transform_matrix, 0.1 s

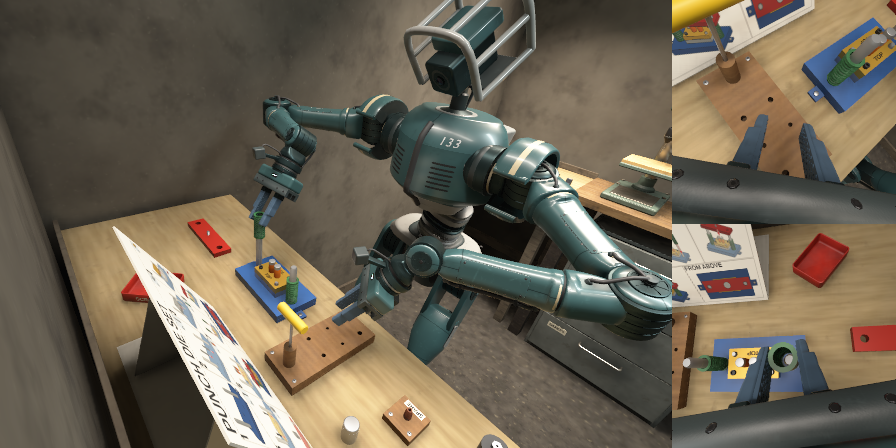R 468 -176 169, 58 9 -81, 17 -99 1, 27. L 450 116 97, 40 -47 -79, -76 -65 0, 36. Base. Camera 832 463 594, -60 -62 -50, -76 64 11
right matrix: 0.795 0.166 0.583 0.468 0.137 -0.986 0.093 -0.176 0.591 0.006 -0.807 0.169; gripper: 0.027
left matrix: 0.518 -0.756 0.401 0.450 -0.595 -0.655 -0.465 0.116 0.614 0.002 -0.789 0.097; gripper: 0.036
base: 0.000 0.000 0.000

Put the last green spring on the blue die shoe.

right matrix: 0.798 0.158 0.581 0.469 0.126 -0.988 0.095 -0.176 0.589 -0.003 -0.808 0.153; gripper: 0.000
left matrix: 0.518 -0.756 0.401 0.450 -0.595 -0.655 -0.465 0.116 0.615 0.002 -0.789 0.098
